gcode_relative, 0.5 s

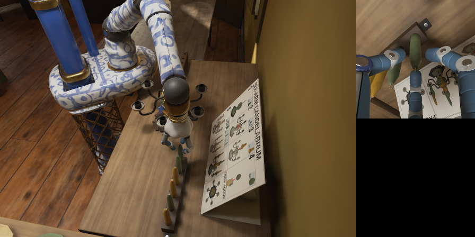R 107 -557 892, 0 1 -100, 97 -25 0, 31, tips 0 -24 147, 21 12 147, -20 12 146. Base. Camera -67 -1019 1551, 24 64 -72, 91 -40 -5

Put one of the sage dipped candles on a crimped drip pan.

G91 G1 X0.0 Y0.5 Z-30.5 A0.0 B0.0 C0.0 S31.9
